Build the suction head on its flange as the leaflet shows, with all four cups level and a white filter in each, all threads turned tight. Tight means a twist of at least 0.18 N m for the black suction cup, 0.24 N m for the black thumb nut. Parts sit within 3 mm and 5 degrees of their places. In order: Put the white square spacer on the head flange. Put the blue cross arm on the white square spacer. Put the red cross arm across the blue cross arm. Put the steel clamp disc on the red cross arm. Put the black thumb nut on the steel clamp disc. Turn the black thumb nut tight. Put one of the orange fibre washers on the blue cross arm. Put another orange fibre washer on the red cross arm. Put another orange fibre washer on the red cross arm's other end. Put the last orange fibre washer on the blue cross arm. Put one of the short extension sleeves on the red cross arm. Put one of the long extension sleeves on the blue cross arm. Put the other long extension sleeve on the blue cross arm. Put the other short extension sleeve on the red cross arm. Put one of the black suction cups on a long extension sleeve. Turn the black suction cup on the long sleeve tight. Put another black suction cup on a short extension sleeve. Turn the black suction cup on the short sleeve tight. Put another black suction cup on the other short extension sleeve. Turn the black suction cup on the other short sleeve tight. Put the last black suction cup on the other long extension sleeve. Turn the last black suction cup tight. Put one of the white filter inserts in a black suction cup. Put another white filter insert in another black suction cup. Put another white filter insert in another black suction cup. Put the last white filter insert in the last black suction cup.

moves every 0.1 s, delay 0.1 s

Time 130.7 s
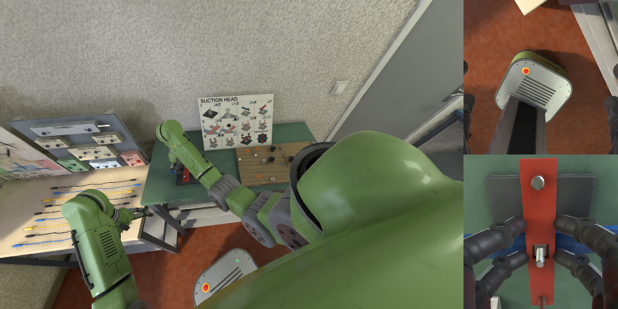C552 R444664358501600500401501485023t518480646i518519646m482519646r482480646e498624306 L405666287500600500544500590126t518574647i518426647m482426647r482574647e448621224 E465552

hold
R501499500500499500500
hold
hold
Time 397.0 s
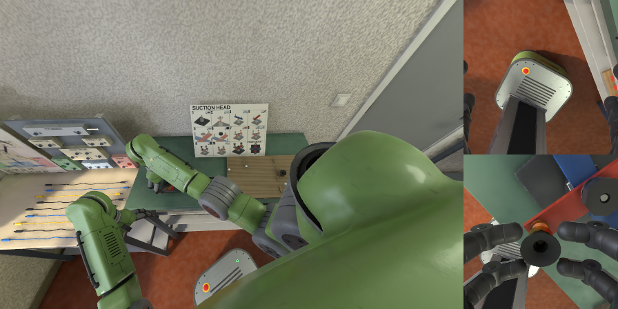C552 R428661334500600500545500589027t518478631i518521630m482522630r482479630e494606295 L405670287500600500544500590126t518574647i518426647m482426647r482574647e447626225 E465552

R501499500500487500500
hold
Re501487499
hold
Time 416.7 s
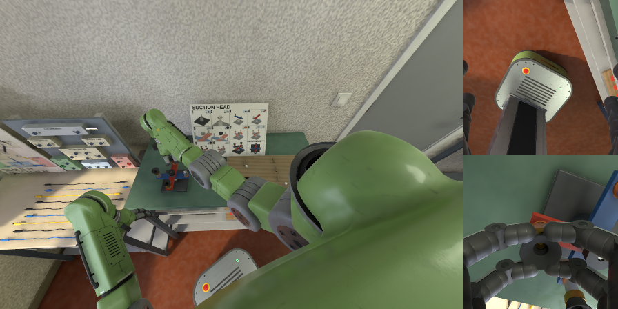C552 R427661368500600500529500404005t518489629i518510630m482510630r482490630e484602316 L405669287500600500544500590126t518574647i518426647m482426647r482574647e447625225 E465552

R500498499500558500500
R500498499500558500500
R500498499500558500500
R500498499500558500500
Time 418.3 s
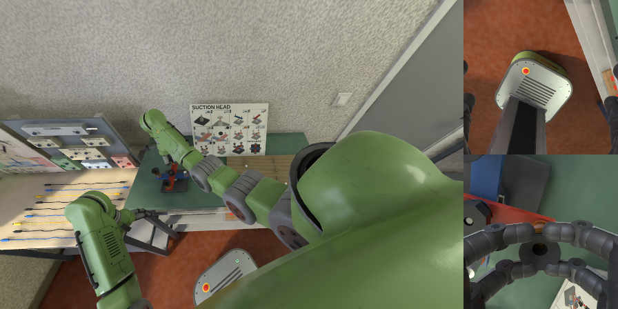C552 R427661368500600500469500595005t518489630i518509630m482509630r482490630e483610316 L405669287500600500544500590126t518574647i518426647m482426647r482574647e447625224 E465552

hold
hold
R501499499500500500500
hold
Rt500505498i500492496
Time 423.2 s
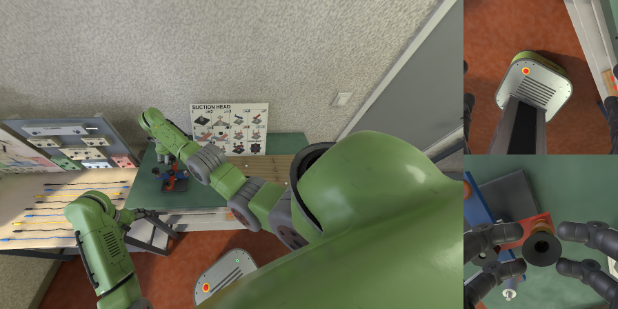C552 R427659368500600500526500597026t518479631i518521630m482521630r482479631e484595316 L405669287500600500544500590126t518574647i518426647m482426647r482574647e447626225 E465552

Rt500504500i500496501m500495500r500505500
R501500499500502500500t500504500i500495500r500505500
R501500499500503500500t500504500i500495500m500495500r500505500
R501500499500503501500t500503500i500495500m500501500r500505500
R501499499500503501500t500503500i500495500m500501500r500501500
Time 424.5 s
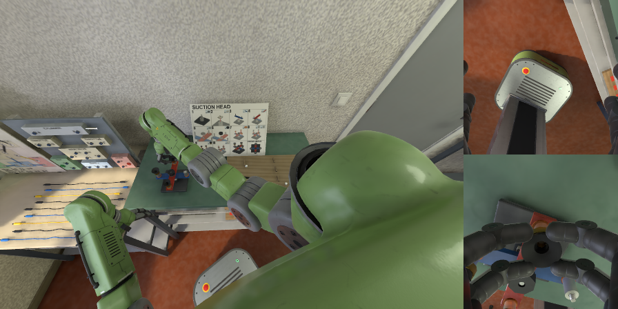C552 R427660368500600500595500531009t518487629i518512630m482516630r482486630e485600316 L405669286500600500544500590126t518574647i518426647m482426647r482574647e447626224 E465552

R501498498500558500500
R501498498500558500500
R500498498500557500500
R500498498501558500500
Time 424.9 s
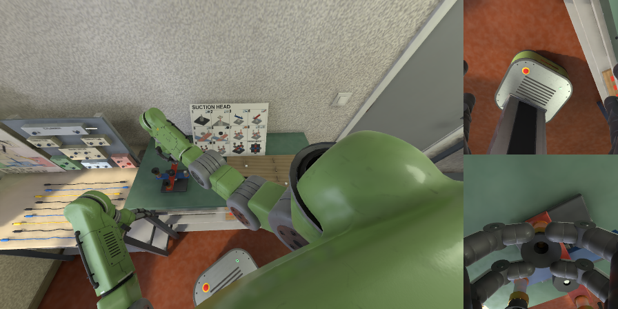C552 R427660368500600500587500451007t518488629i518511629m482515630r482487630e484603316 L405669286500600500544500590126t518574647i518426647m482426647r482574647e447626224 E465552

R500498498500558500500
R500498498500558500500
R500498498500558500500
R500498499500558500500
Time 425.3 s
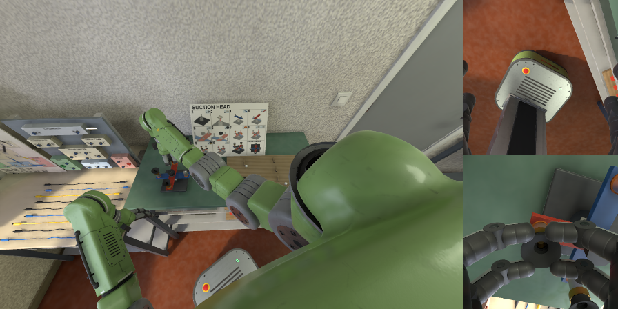C552 R427660368500600500523500403007t518488629i518511629m482515630r482487630e484606316 L405669287500600500544500590126t518574647i518426647m482426647r482574647e447626224 E465552

R500498499500557500500
R500498499500558500500
R499498499500558500500
R500498499500558500500
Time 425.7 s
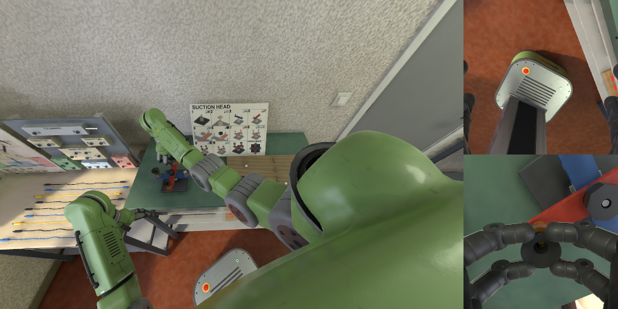C552 R427660368500600500444500417008t518488629i518511629m482515630r482487630e484608316 L405669287500600500544500590126t518574647i518426647m482426647r482574647e447626225 E465552

R500498499500558500500
R500498500500558500500
R500498500500558500500
R500498500500558500500
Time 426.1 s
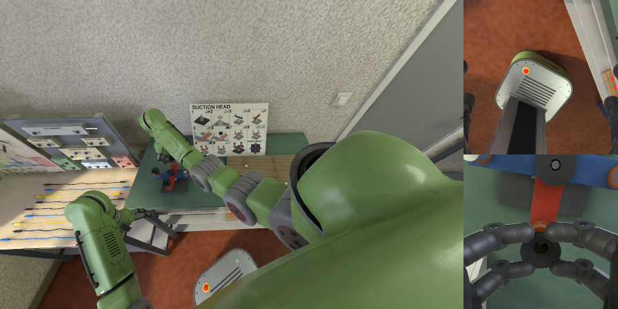C552 R427660368500600500401500486007t518488629i518511629m482515630r482487630e484609316 L405669287500600500544500590126t518574647i518426647m482426647r482574647e447626225 E465552

R501498500500558500500
R501498500500557500500
R501498500500557500500
R501498499501551500500
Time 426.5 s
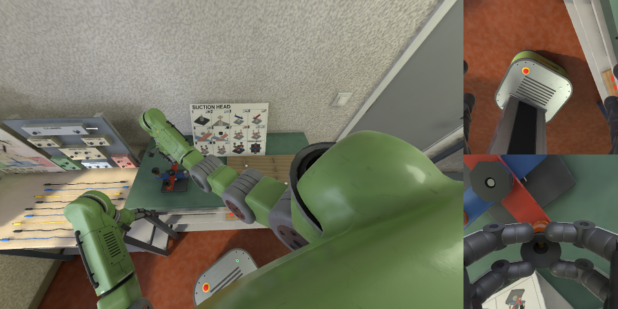C552 R427660368500600500423500563007t518488629i518511629m482515630r482487630e484610317 L405669287500600500544500590126t518574647i518426647m482426647r482574647e447626225 E465552

R501498499501541500500
R501498499500524500500
hold
Rt500503498i500494497m500494497r500507496
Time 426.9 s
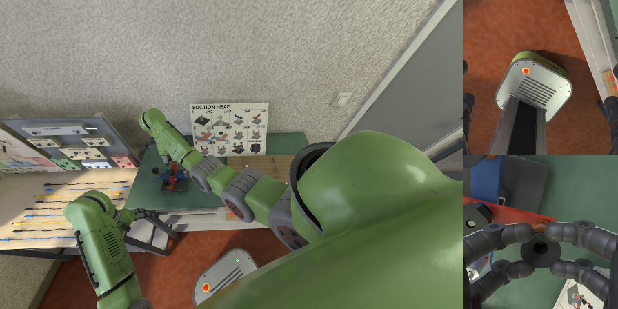C552 R427660368500600500470500595007t518488629i518511629m482515630r482487630e483610317 L405669287500600500544500590126t518574647i518426647m482426647r482574647e447626225 E465552

Rt500502499i500495498m500496498r500506497
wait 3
R501498499
hold
hold
Rt500501499i500496498m500496498r500505498
R501497499500498500500t500497500i500502499m500500499r500500499
R501497499500497500500t500493501i500507500m500504500r500495500
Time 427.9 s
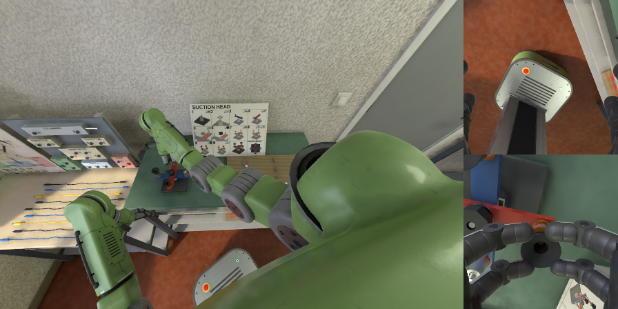C552 R427660368500600500471500596009t519487630i518512630m482516630r482486630e483610317 L405669287500600500544500590126t518574647i518426647m482426647r482574647e447626225 E465552

R501498499500497500500t500492502i500509501m500505501r500494500
R501499498500495501500t500494501i500508501m500505501r500494500
R502500498500490500500i500504501m500503501
R502500499500473500500t500500499m500501500
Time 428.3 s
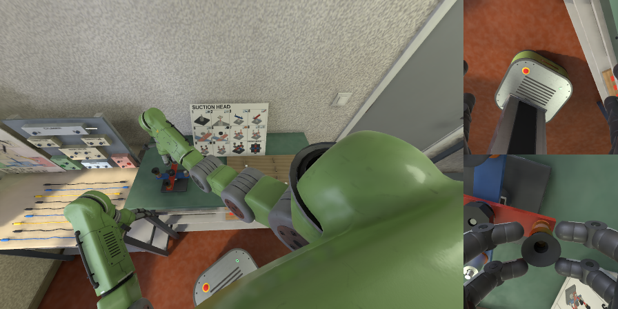C552 R426659368500600500464500593026t519479631i518520631m482521631r482479630e483610317 L405669287500600500544500590126t518574647i518426647m482426647r482574647e447626225 E465552

R501499500500455500500r500500501
R501499499500446500500r500501500
R502499499500444500500
R502499499500444500500
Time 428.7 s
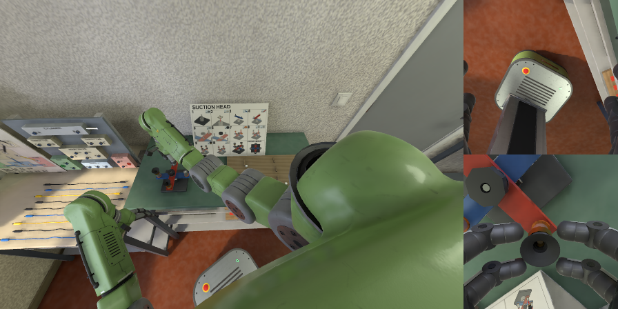C552 R427659368500600500416500555026t519479630i518521631m482521631r482479631e483610317 L405669287500600500544500590126t518574647i518426647m482426647r482574647e447626225 E465552

R501499499500444500500
R501500499500444500500
R501499499500444500500
R501499499500444500500
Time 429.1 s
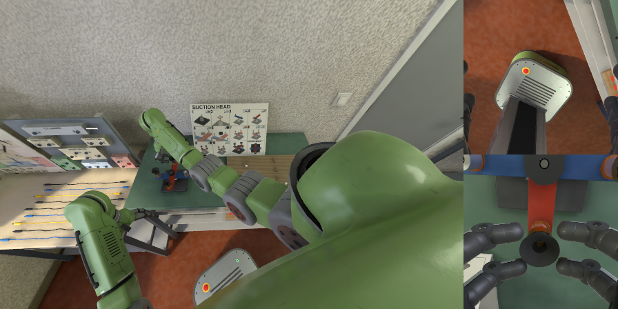C552 R427660368500600500403500477026t519479630i518521631m482521631r482479631e484609317 L405669287500600500544500590126t518574647i518426647m482426647r482574647e447626225 E465552

R501499499500444500500
R502499499500444500500
R502499499500444500500
R501499499500444500500
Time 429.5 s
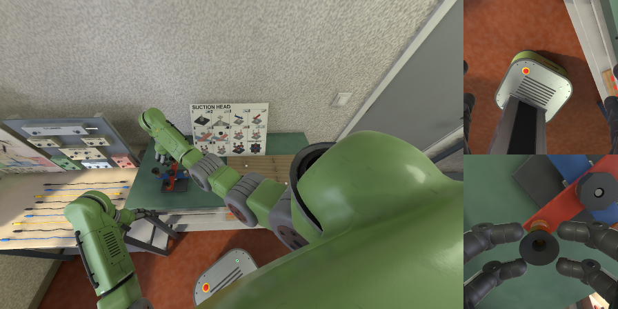C552 R427659368500600500449500414026t519479630i518521631m482521631r482479631e484607316 L405669287500600500544500590126t518574647i518426647m482426647r482574647e447626225 E465552

R501499499500444501500
R501499499500444501500
R501499499501444500500
R501499499501444500500
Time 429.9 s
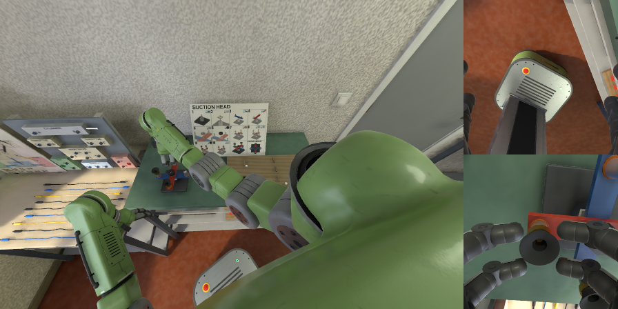C552 R427659368500600500527500404026t519479630i518521631m482521631r482479631e484606316 L405669287500600500544500590126t518574647i518426647m482426647r482574647e447626225 E465552

R501500499500444500500
R501499500500444500500
R501498500500444500500
R502499499500444500500
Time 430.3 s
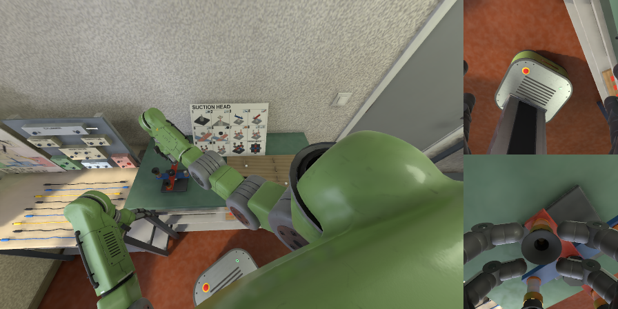C552 R426659368500600500588500452026t519479630i518521631m482521631r482479631e484603316 L405669287500600500544500590126t518574647i518426647m482426647r482574647e447626225 E465552

R502499499500444500500
R501499499500444500500
R501499499500444500500
R501499499500444501500
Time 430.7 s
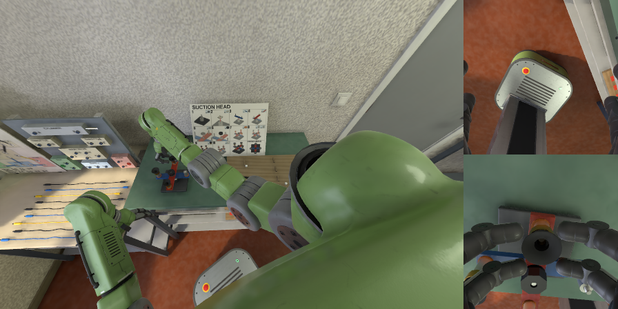C552 R427659368500600500595500530026t519479630i518521631m482521631r482479631e484600316 L405669287500600500544500590126t518574647i518426647m482426647r482574647e447626225 E465552

R501500499500444501500
R502499500500444500500
R501499499500448500500
R501498499500466500500
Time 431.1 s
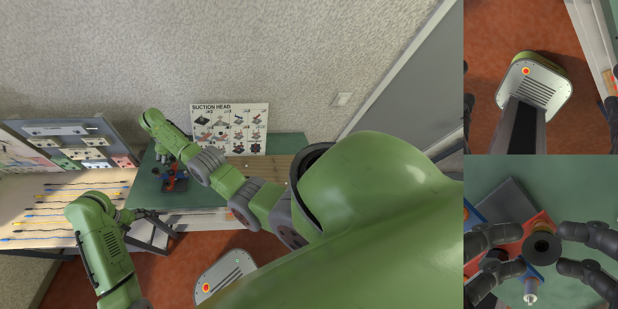C552 R427659368500600500544500590026t519479630i518521631m482521631r482479631e484598316 L405669287500600500544500590126t518574647i518426647m482426647r482574647e447626225 E465552

hold
hold
hold
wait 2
R501500500
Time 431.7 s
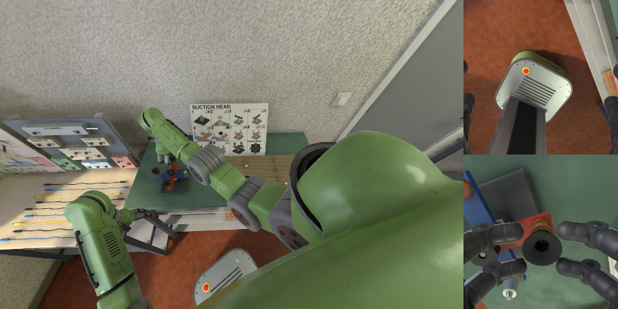C552 R427659368500600500525500597026t519479630i518521631m482521631r482479631e484596316 L405669287500600500544500590126t518574647i518426647m482426647r482574647e447626225 E465552

hold
R501500499
hold
hold
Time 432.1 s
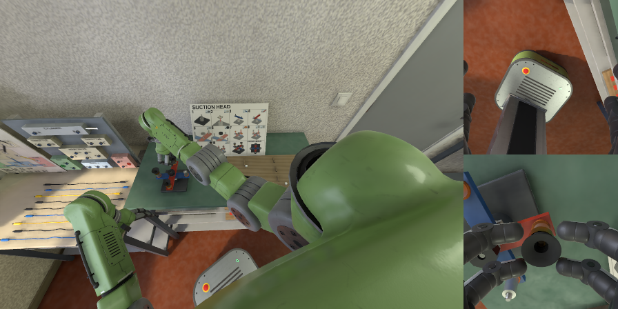C552 R427660368500600500526500597026t519479630i518521631m482521631r482479631e484596316 L405669287500600500544500590126t518574647i518426647m482426647r482574647e447626225 E465552

Rt500502501i500497500m500497500r500503500
R501499499500502501500t500504501i500495500m500495500r500505500
R501499499500503501500t500504500i500495500m500495500r500505500
R502499500500503500500t500504500i500495500m500495500r500505500
R501499499500503500500t500503500i500495500m500501500r500505500
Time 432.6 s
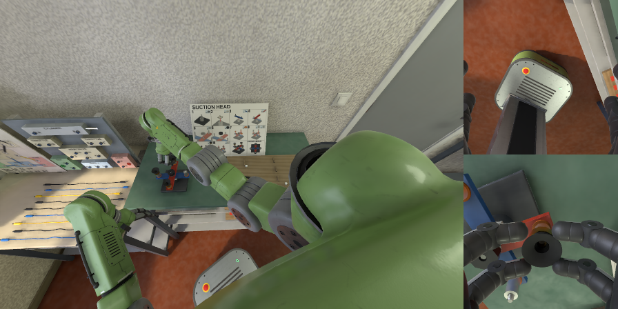C552 R427660368500600500528500596017t519483631i518517631m482518631r482484631e485597316 L405669287500600500544500590126t518574647i518426647m482426647r482574647e447626225 E465552

R501499499501506500500t500503500i500494500m500501500r500500499
R501499499501524500500t500499499i500498498m500497498r500502498
R501500499500545500500t500501498i500495496m500492497r500505497
R501500499499556500500t500502497i500494495m500491496r500508496
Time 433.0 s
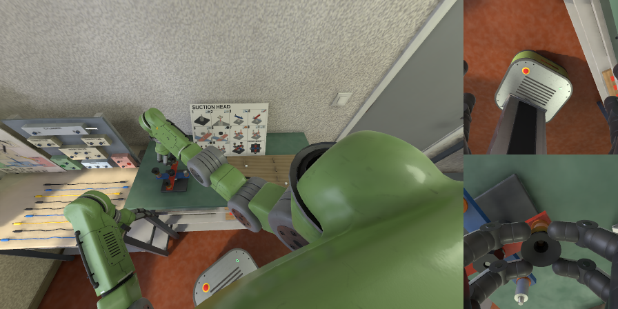C552 R427660368500600501550500586013t519485630i518514631m482517630r482485630e485597316 L405669287500600500544500590126t518574647i518426647m482426647r482574647e447626225 E465552

R501499499500557500500t500503498i500493496m500492496r500508496
R501498499500558500500t500503498i500492496m500492496r500508496
R501498498501558500500r500509496
R500498498500558500500t500504499i500492496m500491497r500510496
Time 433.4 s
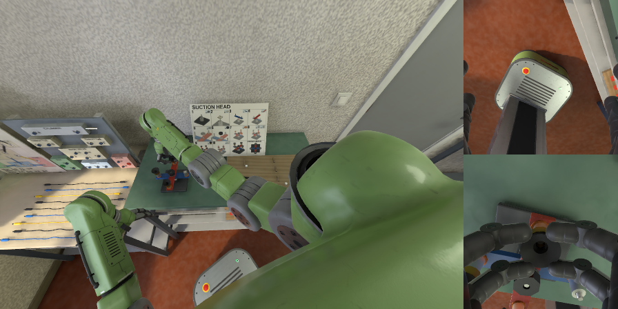C552 R427660368500600500598500522010t519486629i518512629m482514629r482486630e484601316 L405669287500600500544500590126t518574647i518426647m482426647r482574647e447626224 E465552

R500498499500558500500
R501498499500558500500t500504499i500491496
R501498499501558500500m500491496
R500498499500558500500r500510495
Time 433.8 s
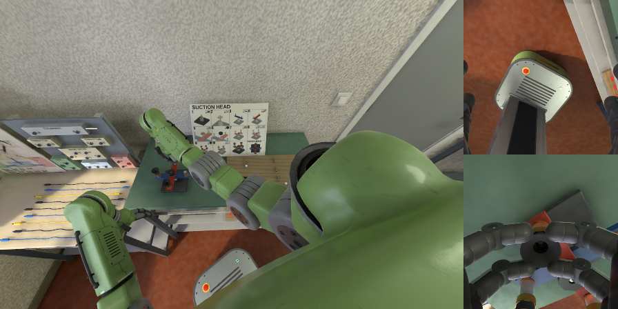C552 R427660368500600500582500443009t519487629i518512630m482513630r482487630e484604316 L405669287500600500544500590126t518574647i518426647m482426647r482574647e447626225 E465552

R500498499500558500500
R500498499500558500500
R500498499500558500500
R501498499500558500500
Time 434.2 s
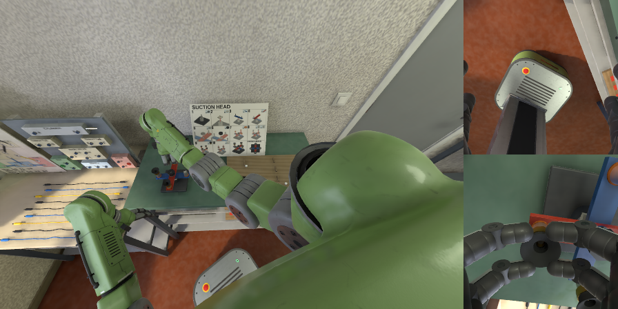C552 R427660368500600500513500401009t519487629i518512630m482513630r482487630e484606316 L405669287500600500544500590126t518574647i518426647m482426647r482574647e447626225 E465552

R501498499500558500500
R500498499500558500500
R501498499500558500500
R501498499500558500500
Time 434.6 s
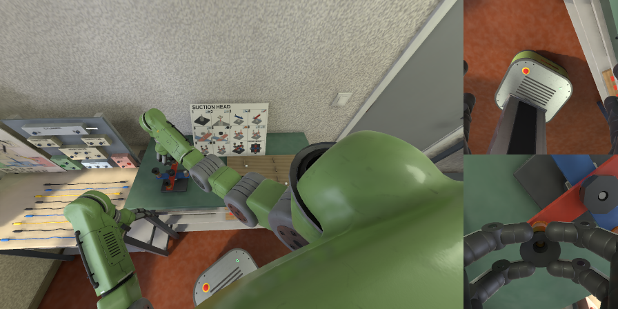C552 R427660368500600500435500424009t519487630i518512630m482513630r482487630e484608316 L405669287500600500544500590126t518574647i518426647m482426647r482574647e447626225 E465552

R501498499500558500500
R501498499500557500500
R501498499500558501500
R501498499500558501500
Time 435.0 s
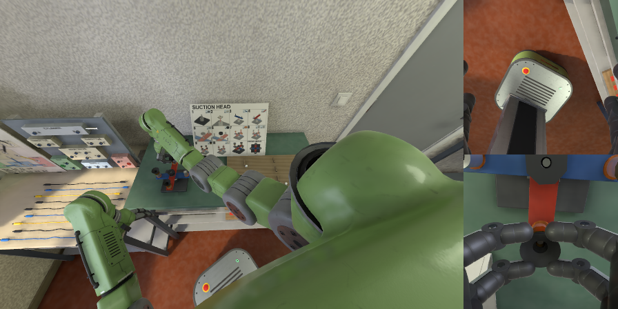C552 R427660368500600500400500496009t519487630i518512630m482513630r482487630e484609316 L405669287500600500544500590126t518574647i518426647m482426647r482574647e447626224 E465552

R501498499500558500500
R501498499500558500500
R501498499500556500500
R501498499500550501500
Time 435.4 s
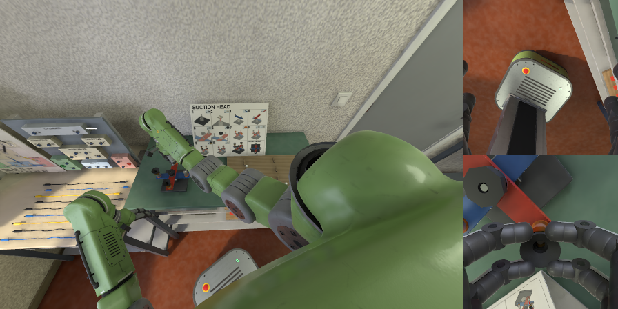C552 R427660368500600500430500571009t519487630i518512630m482513630r482487630e484610316 L405669287500600500544500590126t518574647i518426647m482426647r482574647e447626224 E465552

R501498499500541501500
R501498498500525500500
hold
Rt500503499i500493496m500493496r500509495
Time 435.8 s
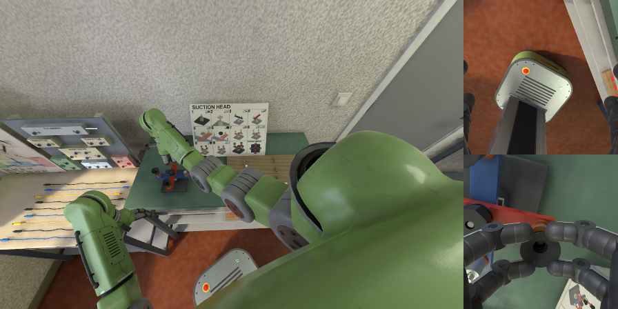C552 R427660368500600500471500596009t519487630i518512630m482513630r482487630e484611317 L405669287500600500544500590126t518574647i518426647m482426647r482574647e447626224 E465552

Ri500492496m500492496r500510495
Ri500493497m500493497r500508496
R501498499500499500500t500501499i500498499m500498499r500503499
R501498499500498500500t500499500i500500499m500501500r500499500
R501499499501497500500t500498500i500501500
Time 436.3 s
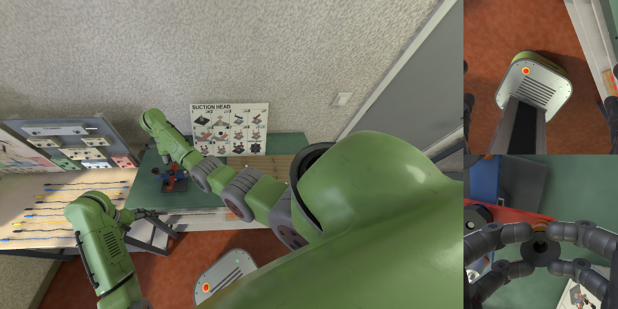C552 R427660368500600500470500596010t519486630i518513631m482514630r482486631e483610317 L405669287500600500544500590126t518574647i518426647m482426647r482574647e447626224 E465552

R501499499501497500500i500501499m500501499r500499499
R501499499500495500500t500497499i500502499m500502499r500498499
R501499499500490500500t500494500i500507500m500506500r500495500
R501499499500473500500t500493500i500508500m500508500r500493500
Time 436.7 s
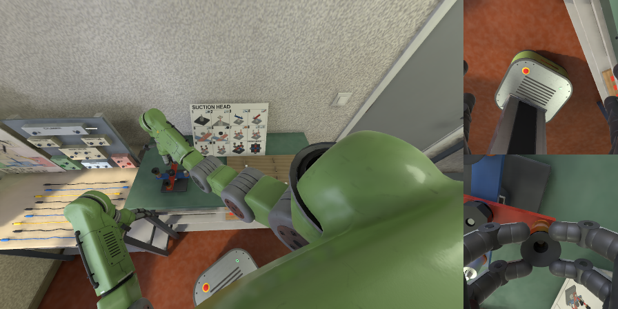C552 R427660368500600500464500593015t519483630i518515630m482515630r482484630e483610317 L405669287500600500544500590126t518574647i518426647m482426647r482574647e447626225 E465552

R501499498500455500500t500496501i500507500m500507500
R501499499500446500500t500499501i500502500m500502500r500498500
R501499499500444500500
R502499499500444500500r500501500
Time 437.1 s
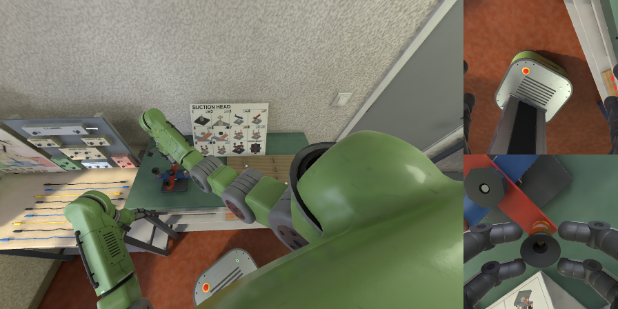C552 R427660368500600500416500555027t519478631i518522631m482522630r482478630e484610317 L405669287500600500544500590126t518574647i518426647m482426647r482574647e447626225 E465552

R502499499500444500500
R501499499500444500500
R501499499500444500500
R501499499500444500500
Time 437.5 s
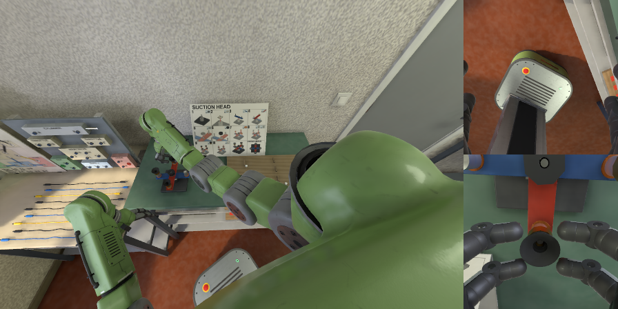C552 R427660368500600500403500477027t519479631i518521631m482521630r482479630e484609316 L405669287500600500544500590126t518574647i518426647m482426647r482574647e447626225 E465552

R501499500500444500500
R502500499500444500500
R502499499500444500500
R501499499501444500500
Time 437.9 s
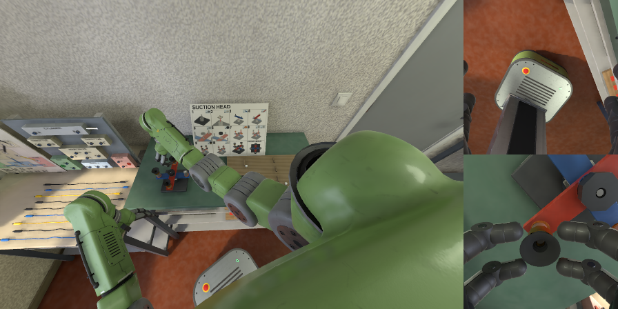C552 R427660368500600500449500414027t519479631i518521631m482521630r482479630e484608317 L405669287500600500544500590126t518574647i518426647m482426647r482574647e447626225 E465552

R501499499501444500500
R501500499500443500500
R501499499500444500500
R501498500500444500500
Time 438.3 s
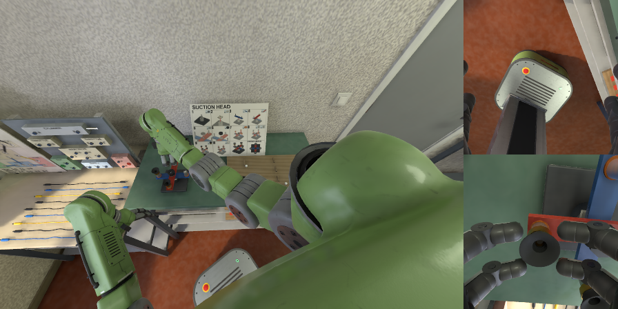C552 R427660368500600500527500404027t519479631i518521631m482521630r482479630e484606316 L405669287500600500544500590126t518574647i518426647m482426647r482574647e447626225 E465552

R501499499500444500500
R501499499500444500500
R502499499500444500500
R502499499500444500500
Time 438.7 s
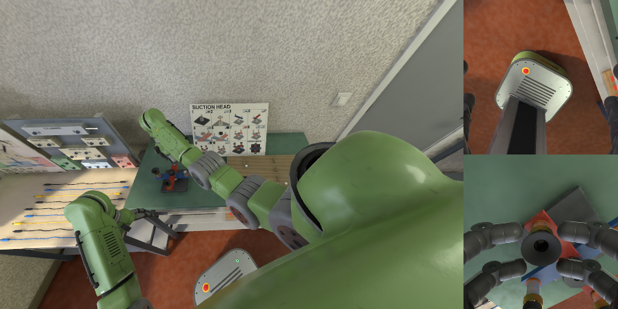C552 R427660368500600500588500453027t519479631i518521631m482521630r482479630e484604316 L405669287500600500544500590126t518574647i518426647m482426647r482574647e447626225 E465552

R501499499500444501500
R501499499500444501500
R501499499501444500500
R501499499501444500500
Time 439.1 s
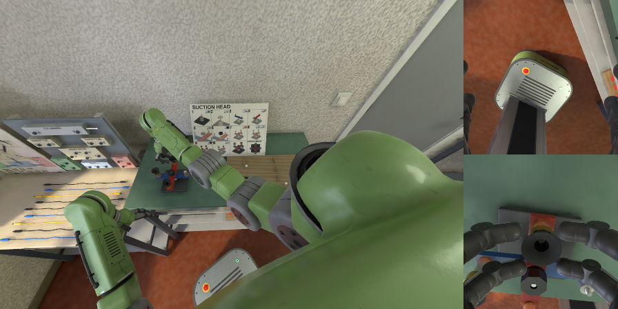C552 R427660368500600500595500531027t519479631i518521631m482521630r482479630e484602316 L405669287500600500544500590126t518574647i518426647m482426647r482574647e447626225 E465552

R501499499500444500500
R501499500500444500500e499487502 Le499501501
R501499500500448500500
R501499499500466500500
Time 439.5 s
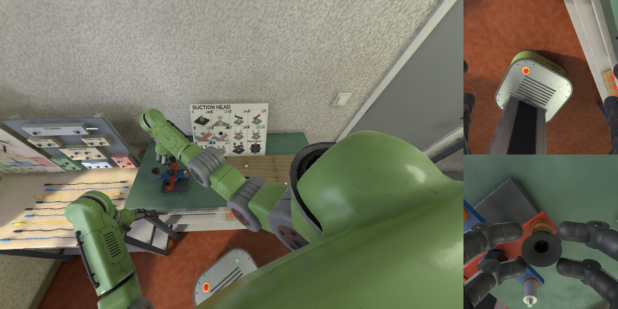C552 R427661368500600500544500590027t519479631i518521631m482521630r482479630e484599316 L405669287500600500544500590126t518574647i518426647m482426647r482574647e447627225 E465552

hold
hold
hold
Rt500505500i500495500m500496500r500505500
R501499499500502500500
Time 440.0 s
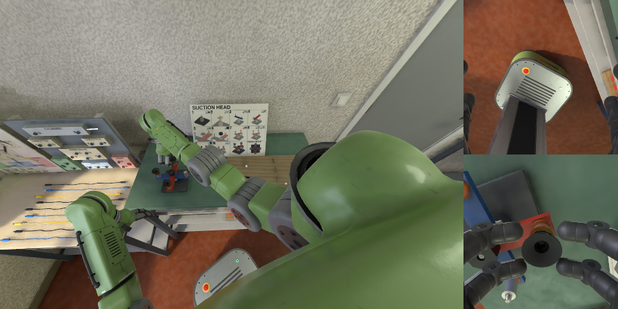C552 R427661368500600500525500597026t519479631i518521631m482521630r482479630e484597316 L405669287500600500544500590126t518574647i518426647m482426647r482574647e447627225 E465552

R501499499500503500500i500495500m500496500r500505500
R501499499500503500500t500503500i500495500m500496500r500505500
R502499499500503501500i500495500m500496500r500505500
R502499499500507501500t500503500i500501500m500501500r500499500
